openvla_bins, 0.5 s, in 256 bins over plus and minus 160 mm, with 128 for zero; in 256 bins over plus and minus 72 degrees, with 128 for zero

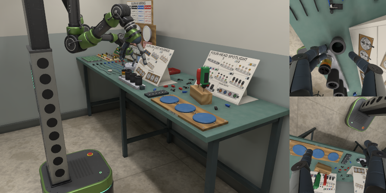R -59 -191 1269, -1 88 47, -82 -28 51, 126, tips 0 -75 146, 12 74 147, -12 74 147. L -140 -271 2146, 1 94 34, 99 -4 9, 55, tips 0 37 145, 12 -36 146, -12 -35 146. Base. Camera 1380, -2 -94 -34

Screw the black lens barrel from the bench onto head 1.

128 128 128 128 128 128 255 128 128 128 128 128 128 128 128 128 129 154 138 128 128 129 133 128 132 128 128 124 128 128 123 128 128 128 128
